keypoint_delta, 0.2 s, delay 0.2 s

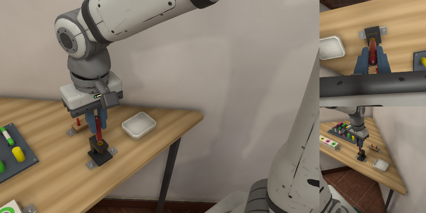R -105 391 344, 0 100 0, -78 0 -63, 14. Camera 523, 7 68 73, 100 -10 0

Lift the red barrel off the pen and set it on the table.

R485457488500500476498500523
